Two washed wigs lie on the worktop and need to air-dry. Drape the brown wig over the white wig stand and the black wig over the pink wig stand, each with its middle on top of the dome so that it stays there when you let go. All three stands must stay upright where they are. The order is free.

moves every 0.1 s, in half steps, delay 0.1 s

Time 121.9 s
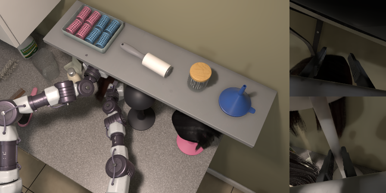C564 R453825448496516599600500504022e470800315 L459762443545500590589490456065e365753359

hold
hold
hold
hold
L501496496
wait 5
L490496476497502504500
L479494456495502507500
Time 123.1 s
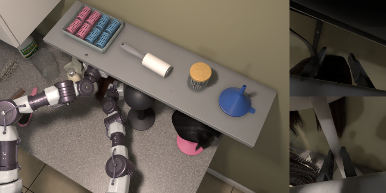C564 R453825448496516599600500504022e470800315 L459762443545500590589490456065e365753359

L469492442493502509500
L467494442491502509500e468480485
L465498442486504512500e467474481
L461500441481506515500e463472478
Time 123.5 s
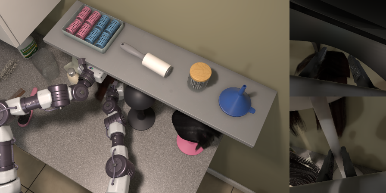C564 R453825448496516599600500504022e470800315 L454761435546505589589492455065e359750357

L453502438477508519500e457472475
L446504433474508522500
L438506430470510524500
L436506429468510525500
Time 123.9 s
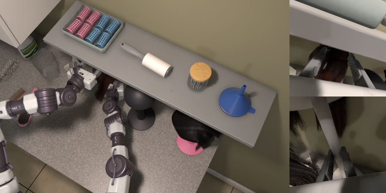C564 R454825448496516599600500504022e470800315 L446762424549522585587496451065e350744351

L436506429468512525500e459474467
L437506427468512525500
L437506427468510525500
L439506428468510525500
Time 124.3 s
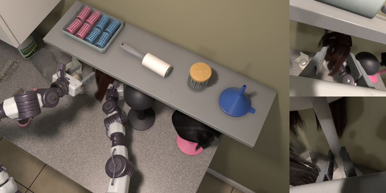C564 R453825448496516599600500504022e470800315 L434763411549545574584499445065e341739345

L459504451479506517500
L482500475489504508500
hold
hold
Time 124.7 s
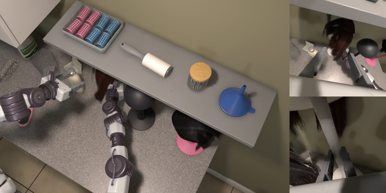C564 R453825448496516599600500504022e470800315 L425764402546561564581500442065e337737341

hold
hold
hold
hold
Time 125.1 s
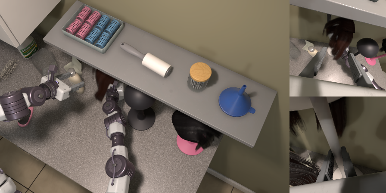C564 R453825448496516599600500504022e470800315 L425764402546561564581500441065e337737341

hold
hold
hold
R501496492500500500511
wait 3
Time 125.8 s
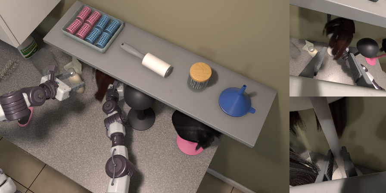C564 R454825448496516599600500504027e470800315 L425764402546561564581500441065e337737341

hold
hold
R499498494500500500511
hold
hold
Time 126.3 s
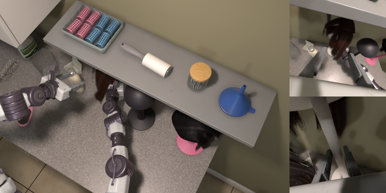C564 R454825448496516599600500504033e470800315 L425764402546562564581500441065e337737341

hold
R501498492500500500511
hold
hold
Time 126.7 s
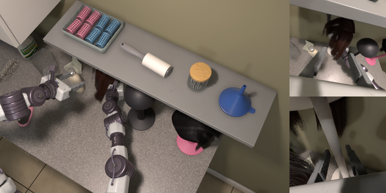C564 R453825448496516599600500504045e469800315 L425764402546562564581500441065e337737341

hold
R501500492502500500503
R504508490
R504520486500500500500
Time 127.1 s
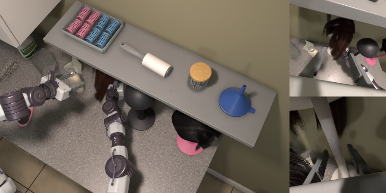C564 R453825448496516599600500504058e470800315 L425764402546561564581500441065e337737341

R504524486
R504528485
R504530485498502500500
R504532485
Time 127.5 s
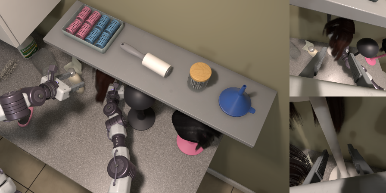C564 R454829447496516599600500504058e472802315 L425764402546561564581500441065e337737341

R504528486
R504524486
hold
hold
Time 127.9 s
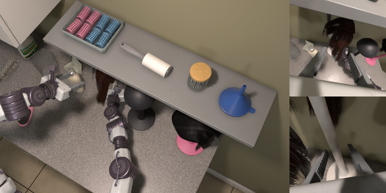C564 R455836445497517598600500504058e473805314 L425764402546561564581500441065e337737341

hold
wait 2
R501494494
R501494492
hold
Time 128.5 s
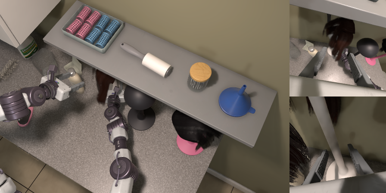C564 R455836445497517598600500504058e473806314 L425764402546561564581500441065e337737341

R501496492
hold
hold
R500498486e507492497
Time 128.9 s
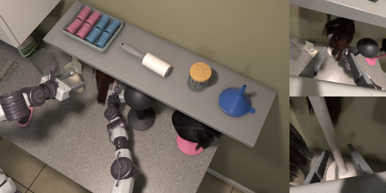C564 R455836444497517598600500504058e474805314 L425764402546561564581500441065e337737341

R502500476500498500500
R503500468
R503500468
R501502468
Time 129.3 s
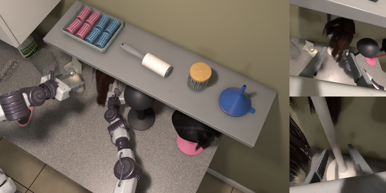C564 R455836441496517598600500504058e479802313 L425764402546562564581500441065e337737341

R501502470500498500500
R501502470
R503500470
R501502470
